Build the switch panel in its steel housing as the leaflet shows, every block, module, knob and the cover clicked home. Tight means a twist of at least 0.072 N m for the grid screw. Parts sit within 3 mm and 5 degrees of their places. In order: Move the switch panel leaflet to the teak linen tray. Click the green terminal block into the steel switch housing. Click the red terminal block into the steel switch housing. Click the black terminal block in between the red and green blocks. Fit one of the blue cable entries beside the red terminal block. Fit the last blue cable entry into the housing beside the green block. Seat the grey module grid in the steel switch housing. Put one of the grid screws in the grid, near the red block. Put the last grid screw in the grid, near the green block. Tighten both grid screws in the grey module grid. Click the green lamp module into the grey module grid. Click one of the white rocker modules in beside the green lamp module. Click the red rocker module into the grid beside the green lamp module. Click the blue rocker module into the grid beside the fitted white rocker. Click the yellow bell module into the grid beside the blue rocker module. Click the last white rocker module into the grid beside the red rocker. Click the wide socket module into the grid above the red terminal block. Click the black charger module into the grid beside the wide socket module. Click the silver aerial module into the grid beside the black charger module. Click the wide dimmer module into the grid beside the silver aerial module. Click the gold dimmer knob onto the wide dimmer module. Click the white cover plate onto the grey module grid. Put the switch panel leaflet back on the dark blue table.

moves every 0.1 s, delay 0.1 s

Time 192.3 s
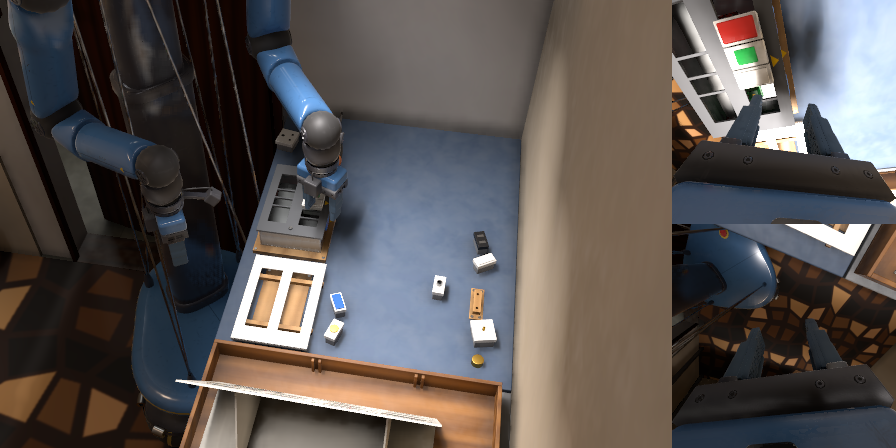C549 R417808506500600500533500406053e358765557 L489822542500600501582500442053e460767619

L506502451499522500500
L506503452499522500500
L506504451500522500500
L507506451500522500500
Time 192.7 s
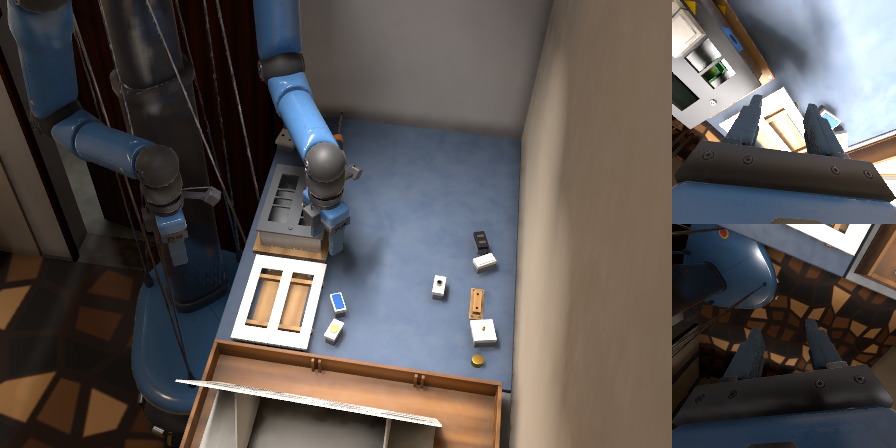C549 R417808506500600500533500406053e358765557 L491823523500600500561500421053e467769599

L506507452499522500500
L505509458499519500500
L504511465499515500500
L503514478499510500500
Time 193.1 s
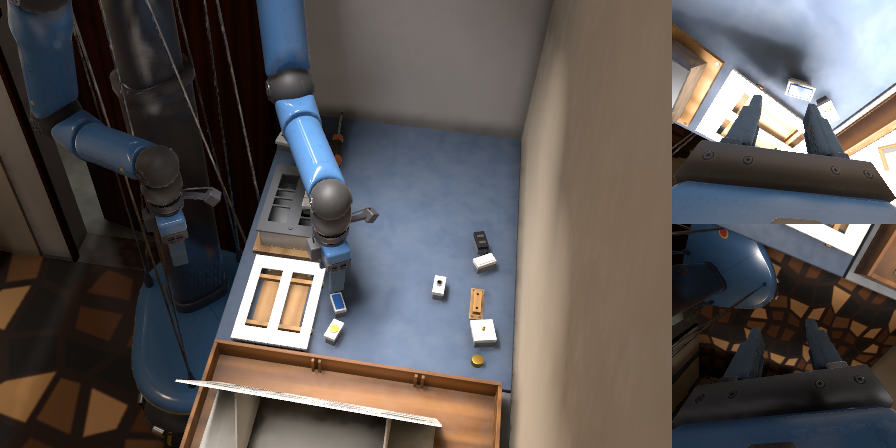C549 R417808506500600500533500406053e358765557 L493826501500600501530501405053e472766580

L501515490500505500500
L500510498
L500504500499500500500
hold
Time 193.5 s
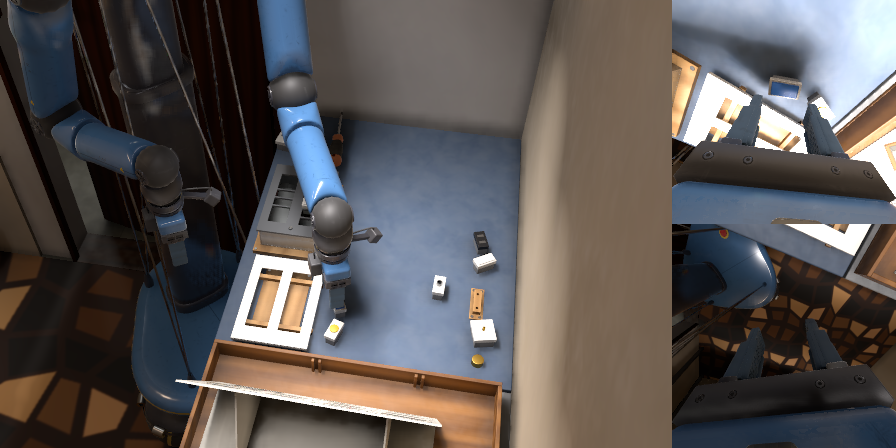C549 R417808506500600500533500406053e358765557 L494831496500600501523501403053e474764573

hold
hold
L504512501
L506522502
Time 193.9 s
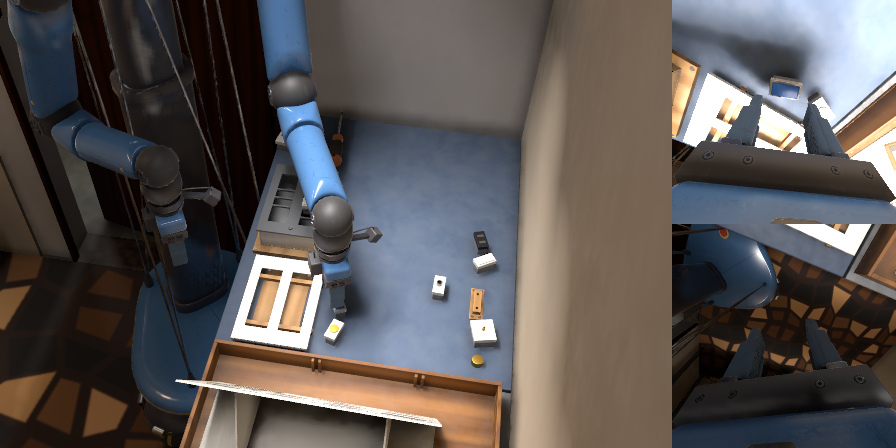C549 R417808506500600500533500406053e358765557 L494831496500600500523500403053e474764573

L504523502500499500500
L502518500
L501512500
L500508500
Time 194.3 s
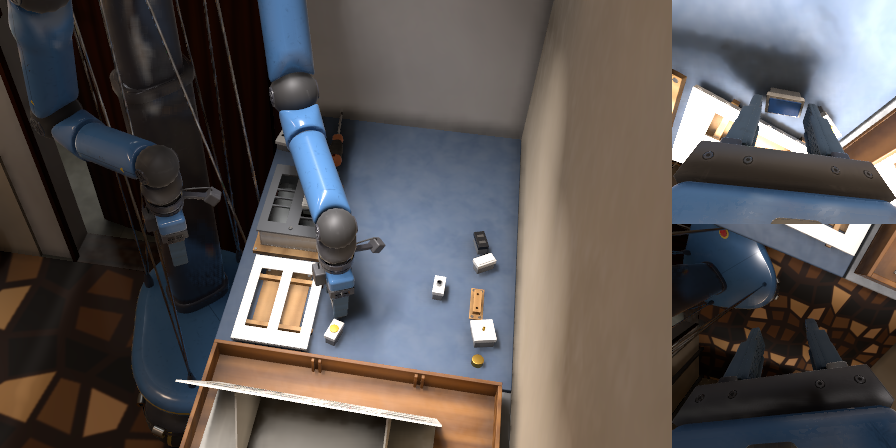C549 R417808506500600500533500406053e358765557 L496840497500600500524500403053e475764572

hold
hold
L500501500500500500482
hold
hold
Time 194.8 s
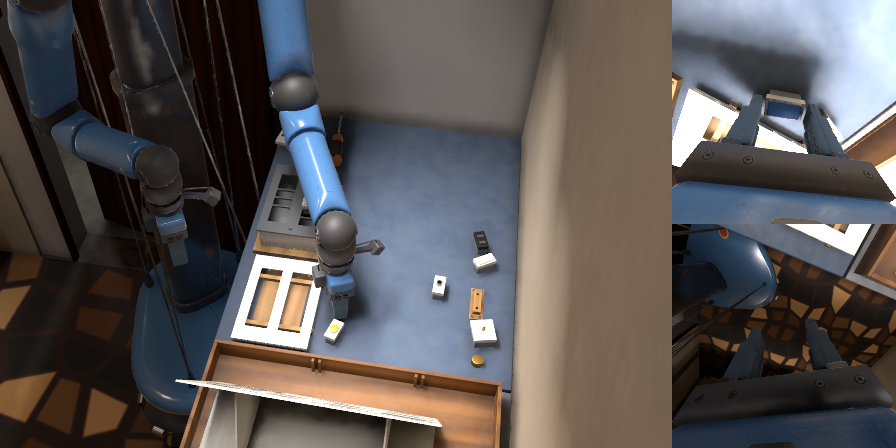C549 R417808506500600500533500406053e358765557 L495841497500600500524500403053e475764571

hold
hold
hold
L500488500
L500475501
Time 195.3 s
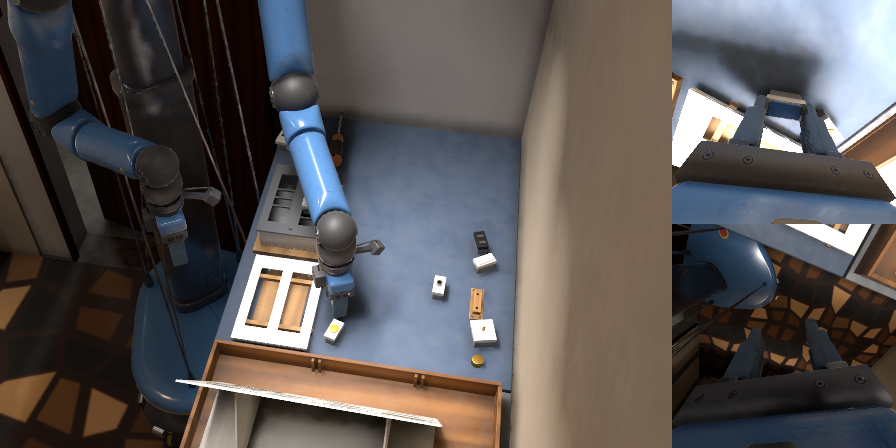C549 R417808506500600500533500406053e358765557 L495842497500600500524500403044e475764571

L498473508500495500500
L495476517501490500500
L492479527501483500500
L490482535500478500500
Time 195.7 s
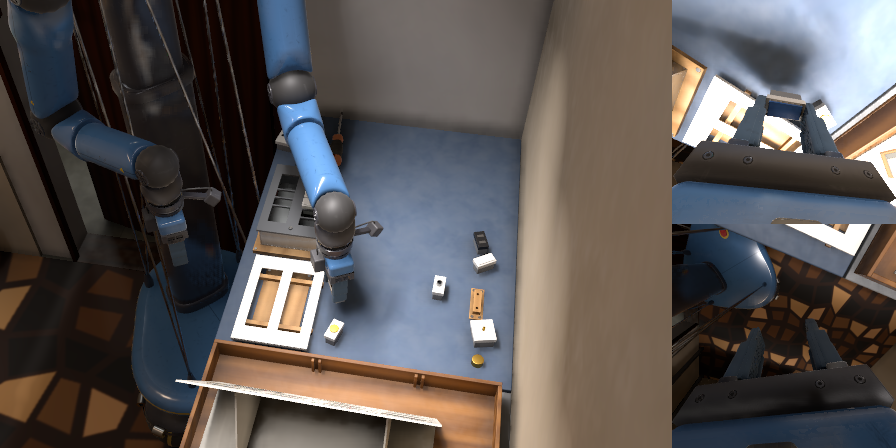C549 R417808506500600500533500406053e358765557 L495831499500600500529500404044e473766577

L489484539500476500500
L489486539501475501500
L489488539501475501500
L489489540501475500500
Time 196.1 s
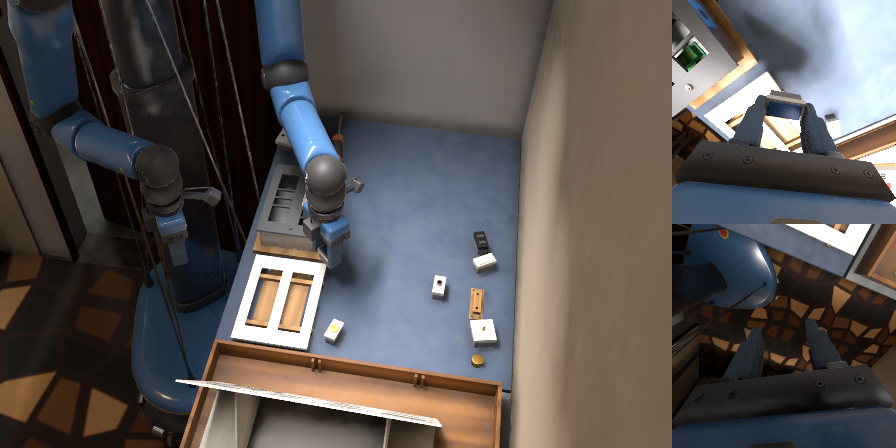C549 R417808506500600500533500406053e358765557 L490822516500600500562500422044e469769593

L489491540501475500500
L489493540500475500500
L489495540500475500500
L489497538500476500500
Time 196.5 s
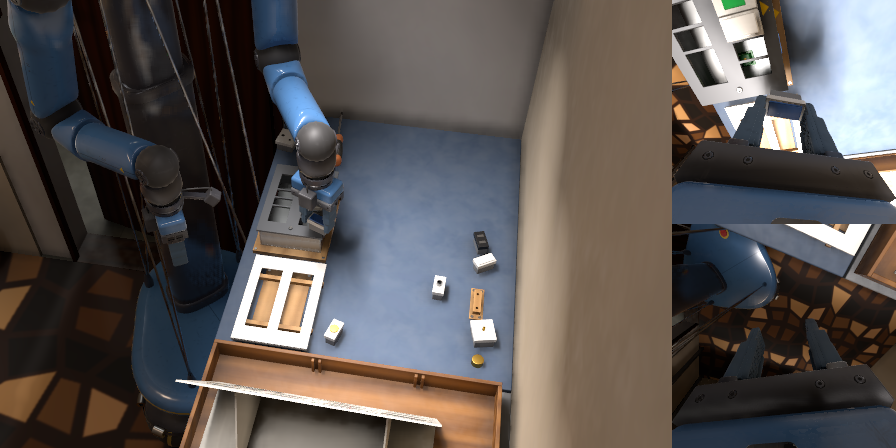C549 R417808506500600500533500406053e358765557 L486817534500600500587500451044e464768611

L491502531500480500500
L494508523501486500500
L497513513501492500500
L499516504500497500500
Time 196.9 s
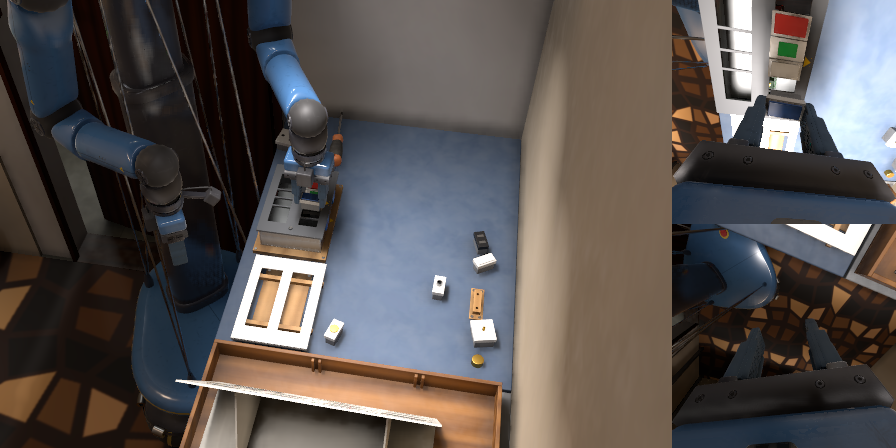C549 R417808506500600500533500406053e358765557 L482817548500600500598500479044e460765624

L500511501
L500504500
L500501500500500500500
hold
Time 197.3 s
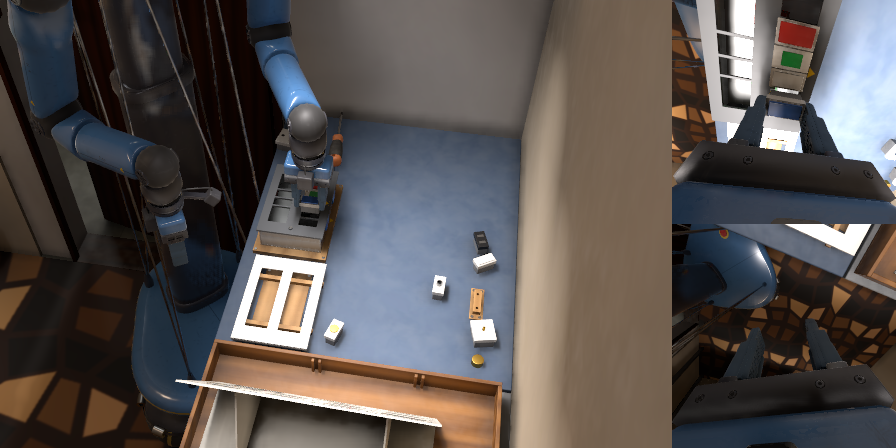C549 R417808506500600500533500406053e358765557 L482821549500600500598500482044e459765626

hold
L500502500
L500504500
L499505500
L499504500
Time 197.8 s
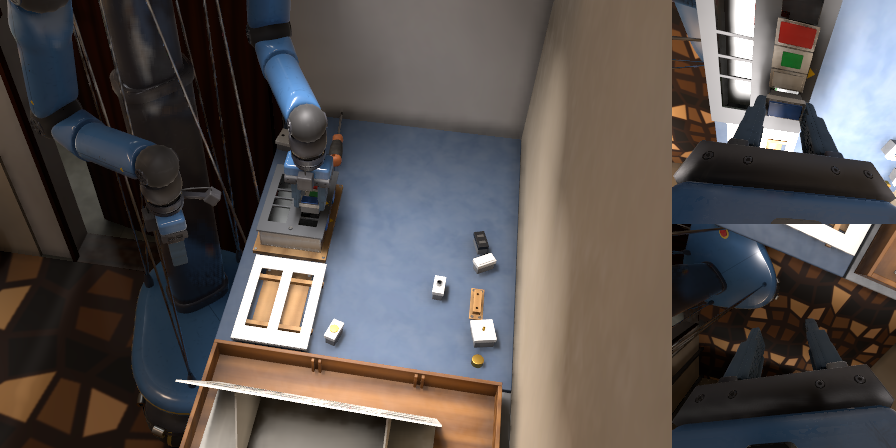C549 R417808506500600500533500406053e358765557 L482822549500600500598500482044e459765626

L500504500
L500505500
L500505500
L500506500
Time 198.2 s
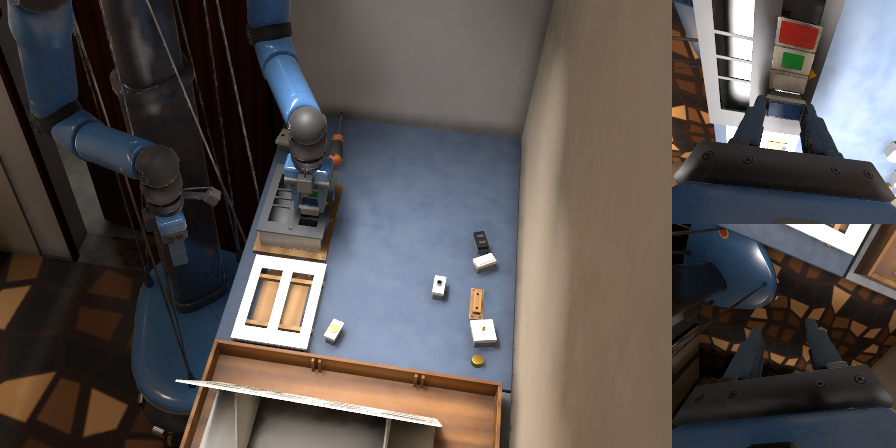C549 R417808506500600500533500406053e358765557 L482824549500600500598500482044e460765626

L500506500
L500506499
L500506500
L500506500
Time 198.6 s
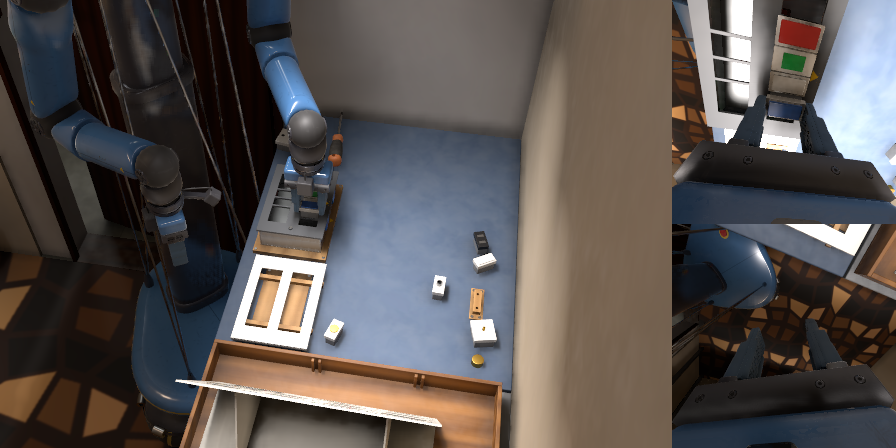C549 R417808506500600500533500406053e358765557 L482826549500600500598500482044e460765626

L500506500
L500506500
L500506500
L500506500
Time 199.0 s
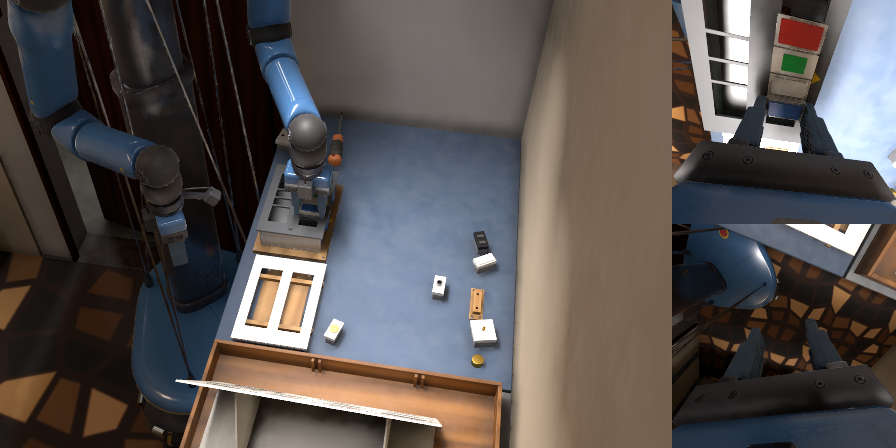C549 R417808506500600500533500406053e358765557 L482828549500600500598500482044e460765626

L500506500
L500506500
L500507500
L500509500
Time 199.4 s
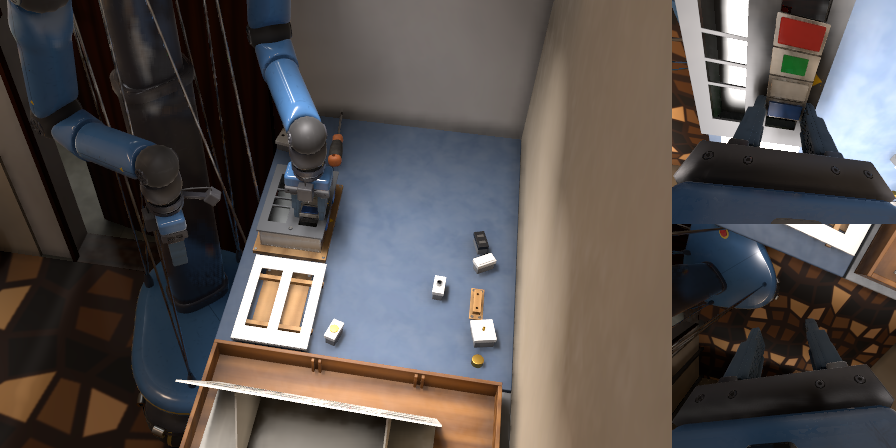C549 R417808506500600500533500406053e358765557 L482830549500600500598500482044e460765626

L500511500
L501501499
L500501500
hold
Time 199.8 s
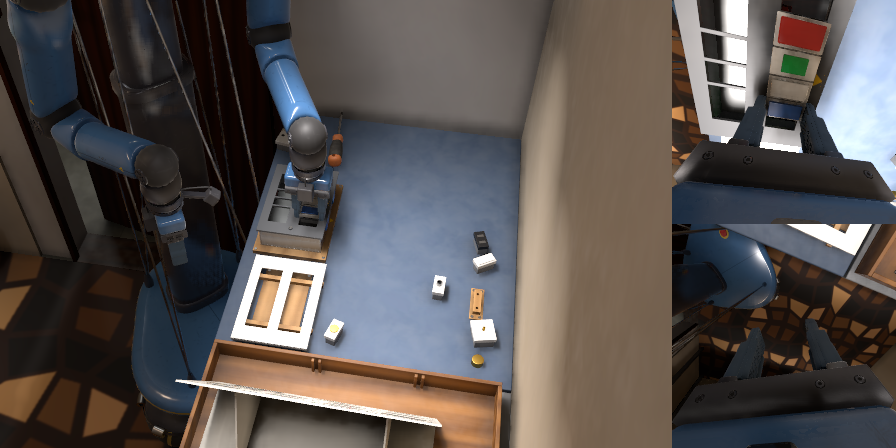C549 R417808506500600500533500406053e358765557 L482830549500600500598500482044e460765625

hold
hold
hold
L500502500500500500510
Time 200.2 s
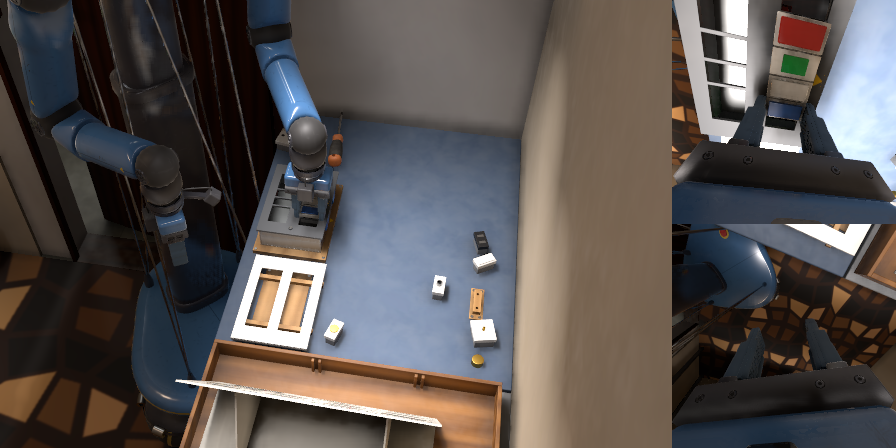C549 R417808506500600500533500406053e358765557 L482830549500600500598500482044e460765626

L500503500500500500509
hold
L500503500
hold
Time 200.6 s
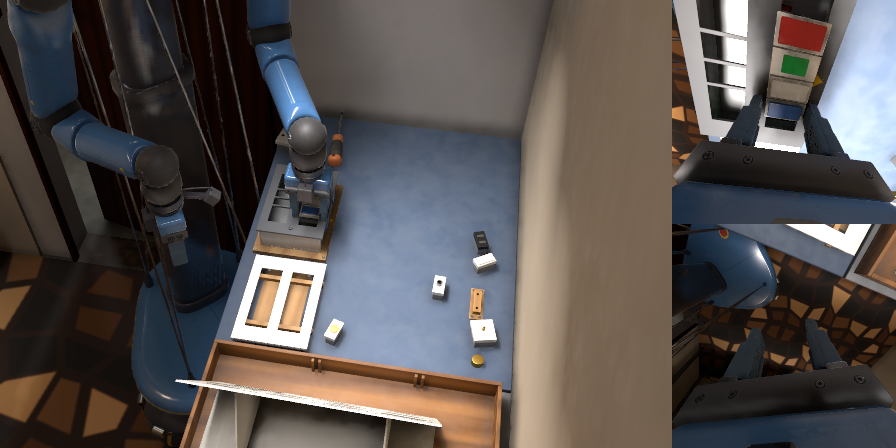C549 R417808506500600500533500406053e358765557 L482830549500600500598500482053e460765626

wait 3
L500493498500499500500
L502484493500496500503
L505484479500489500500
L508490466500483500500
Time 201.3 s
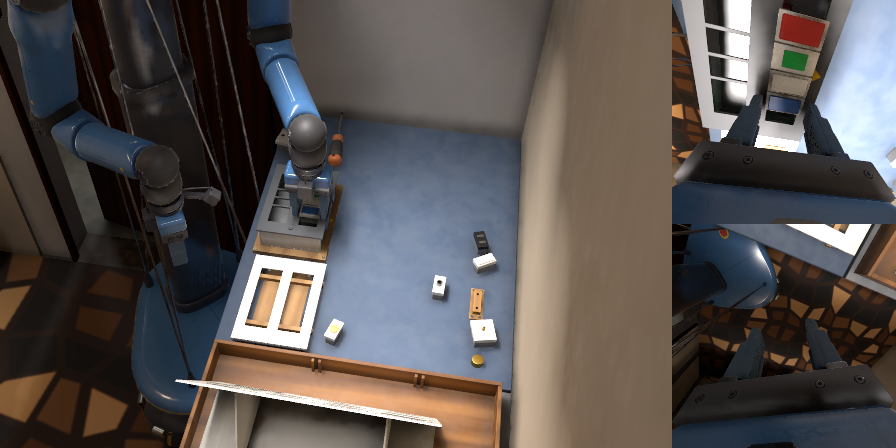C549 R417808506500600500533500406053e358765557 L482828548500600500599500483053e460765625

L510495458501479500500
L511498455501476500500
L511499453500475500500
L511500454499476500500
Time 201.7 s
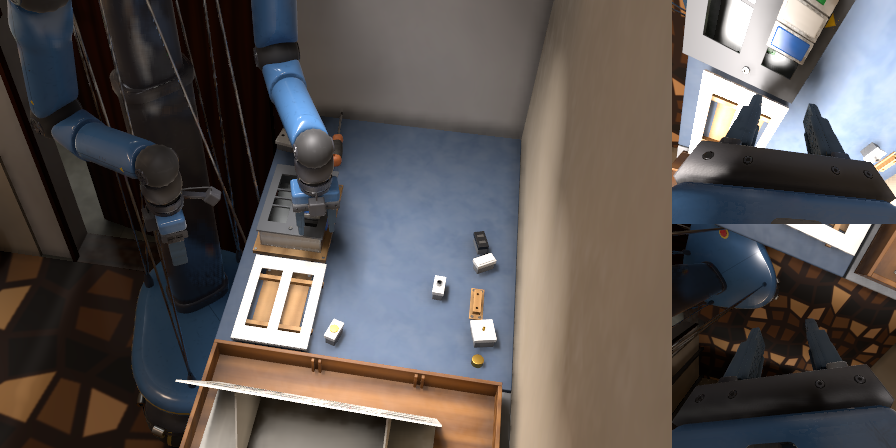C549 R417808506500600500533500406053e358765557 L486823530500600501599500516056e465769607

L511501454499476500500
L510502454500476500500
L510503454500476500500
L511504454499476500500
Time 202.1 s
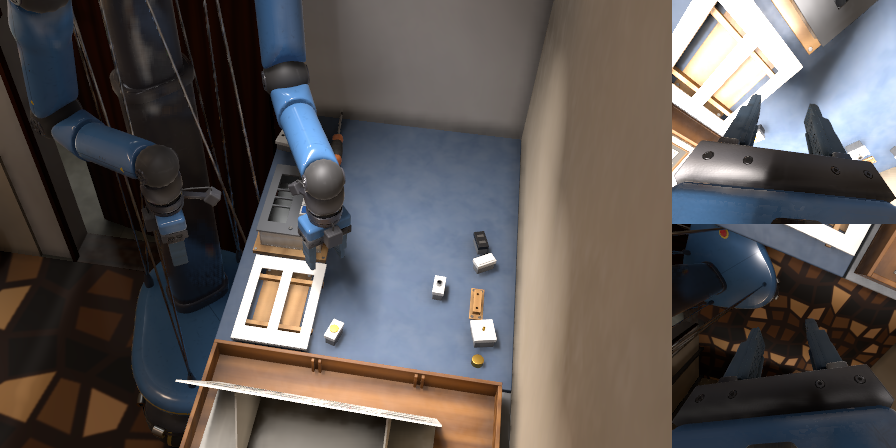C549 R417808506500600500533500406053e358765557 L490823510500600501586500551056e470768587

L511505454499476500500
L511506455500477500500
L509508459500479500500
L508511466499482500500
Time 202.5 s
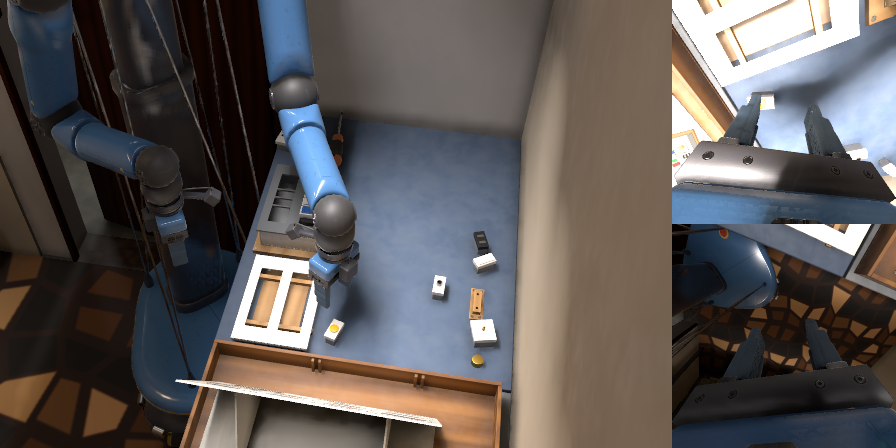C549 R417808506500600500533500406053e358765557 L495825489500600501562500579056e476762566

L505514479499489500500
L502515491499495500500
L500510498
L500504500
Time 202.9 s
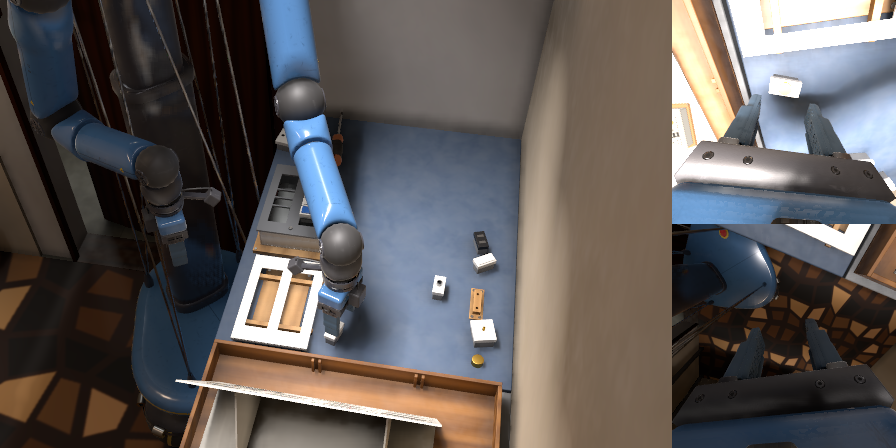C549 R417808506500600500533500406053e358765557 L497830479499600501547500588056e478756555

hold
hold
hold
L496513502
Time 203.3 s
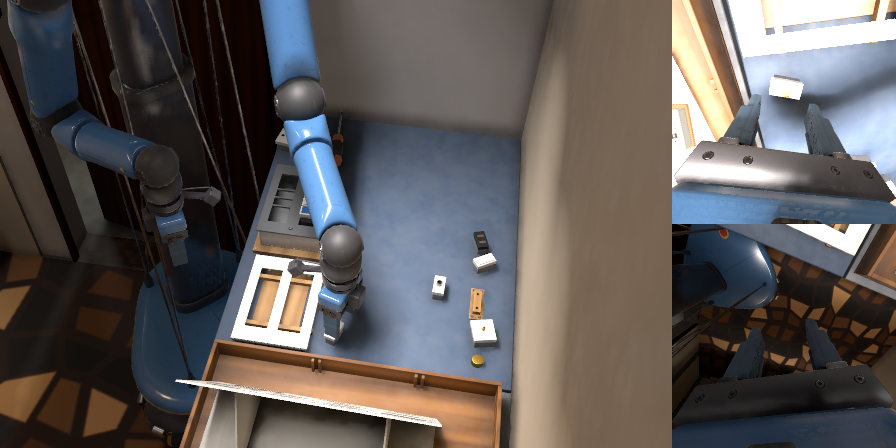C549 R417808506500600500533500406053e358765557 L497831479499600500546500589056e478756555

L493523504500500499500
L495523504
L498517501
L500512500
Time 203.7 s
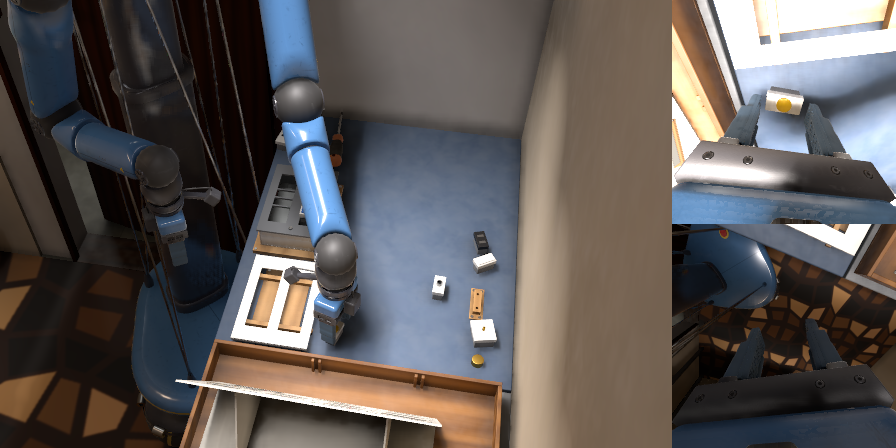C549 R417808506500600500533500406053e358765557 L495839480500600500546500589056e478755554

L500508499
hold
hold
L500502500500500500479
hold
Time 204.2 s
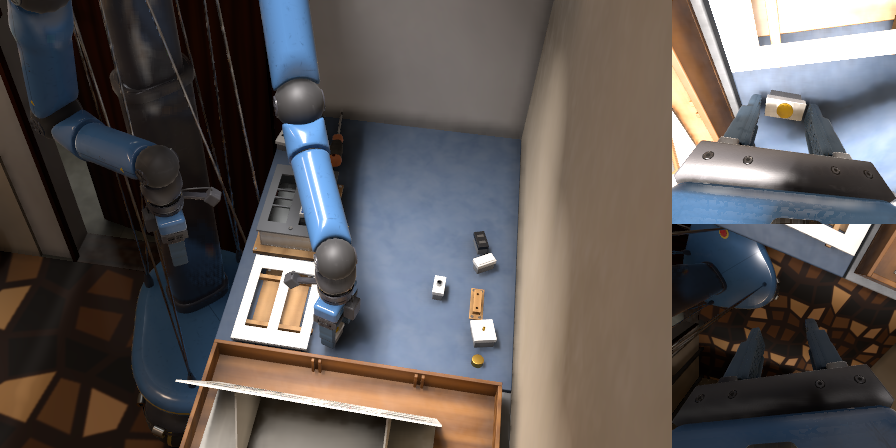C549 R417808506500600500533500406053e358765557 L495842480500600500546500589056e478754553

L500501500
hold
hold
hold
L500488500
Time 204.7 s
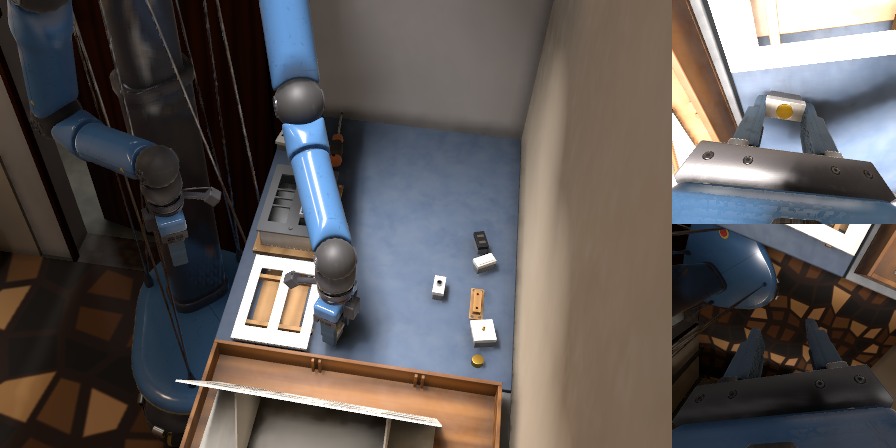C549 R417808506500600500533500406053e358765557 L495842480500600500546500589044e478754553

L500476501
L498474507500504500500
L496479516501510500500
L493482527501516500500
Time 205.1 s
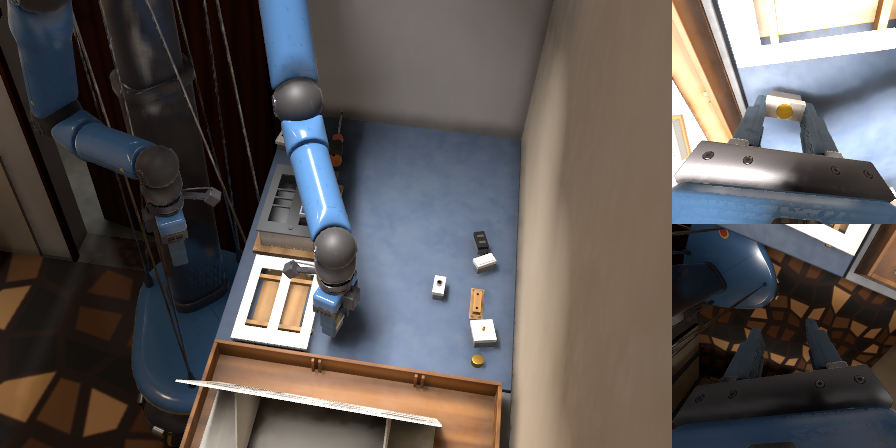C549 R417808506500600500533500406053e358765557 L495833481500600500548500588044e477757558

L491485536500521500500
L490487541500523500500
L490488542501524500500
L490489541501524500500
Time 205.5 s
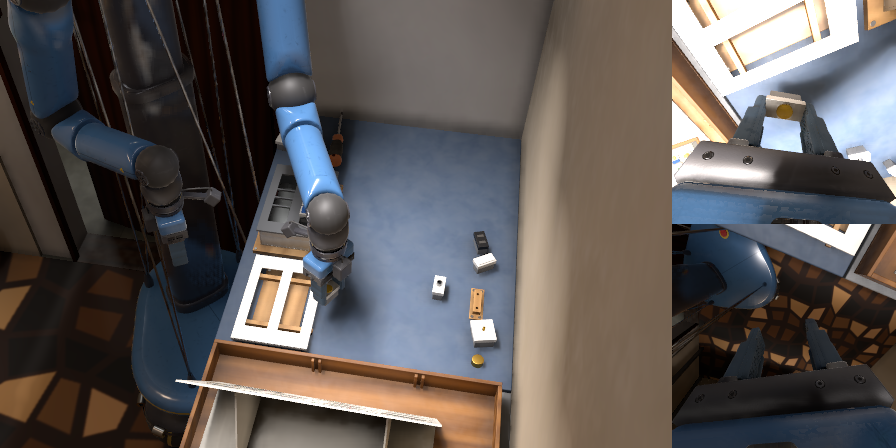C549 R417808506500600500533500406053e358765557 L491826496500600499571500570044e473765574

L490491541501524500500
L490492541501524500500
L490493541501524501500
L490493542501525501500
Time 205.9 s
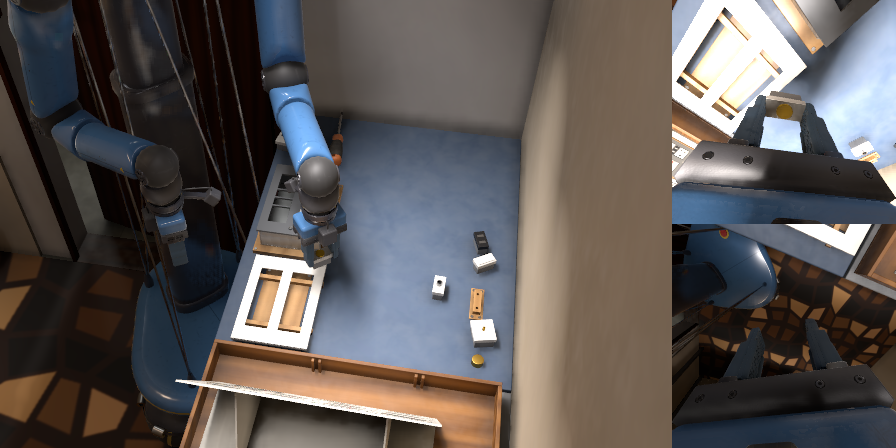C549 R417808506500600500533500406053e358765557 L487821514501600500592500540044e469768592

L490494542500525500500
L490496541500524500500
L490498538500522500500
L492502531500518500500
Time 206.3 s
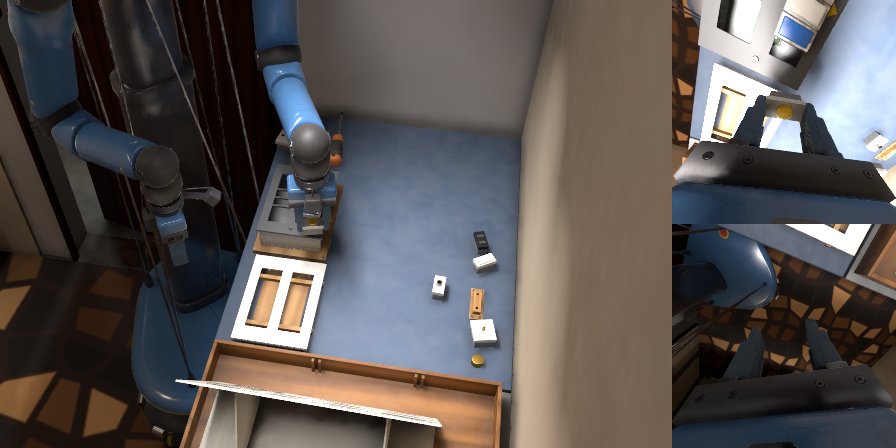C549 R417808506500600500533500406053e358765557 L483817532500600500600500503044e465768610

L495507523501514500500
L497513514501508500500
L499515505
L500510501
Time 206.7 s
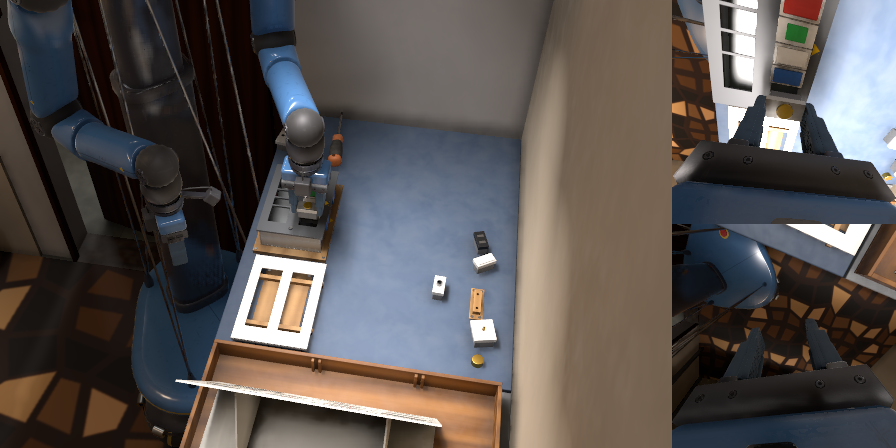C549 R417808506500600500533500406053e358765557 L481819543500600500598500482044e462767621

L500504500500500500500
hold
hold
L500502500
L500504500
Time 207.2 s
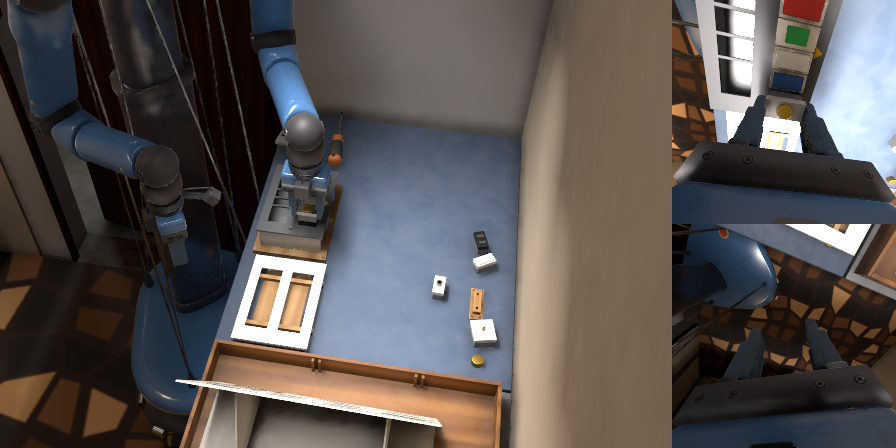C549 R417808506500600500533500406053e358765557 L480822543500600500598500481044e462766621

L500506499
L500507499
L500506500
L500506500
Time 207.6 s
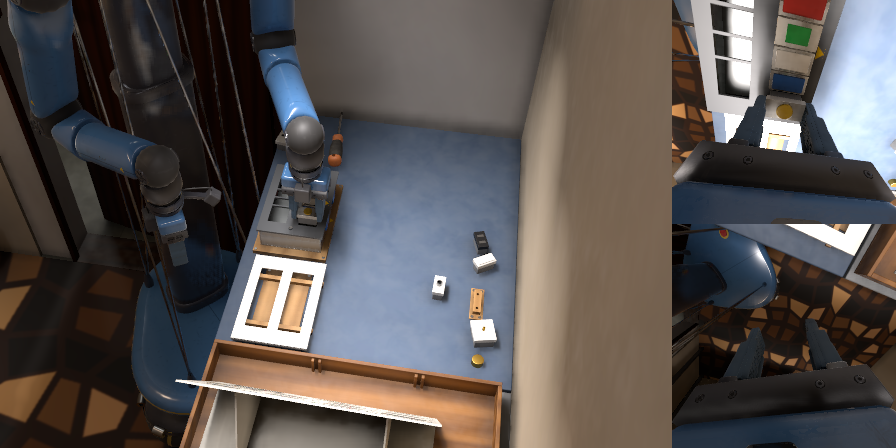C549 R417808506500600500533500406053e358765557 L481824543500600500598500481044e462766621

L500506500
L500506500
L500506500
L500506500
